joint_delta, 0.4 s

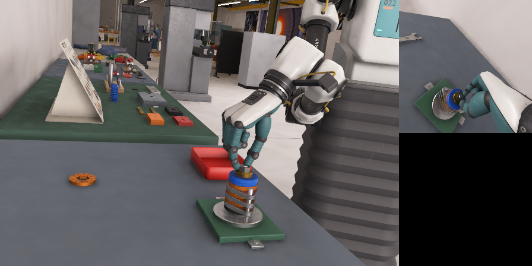R joints 20 2 96 -26 -89 43, 503 -321 116, -1 -1 -100, 65 -76 1, 2, tips 14 35 123, 16 60 125, 6 44 68, -10 41 61, -22 40 55. Torso joints 414. Base. Camera 1173 -291 333, -95 -17 -25, -20 97 11

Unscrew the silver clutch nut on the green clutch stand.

R488514526555517434498t504522492i504477490m500500499r500501499l500500500 B500500500
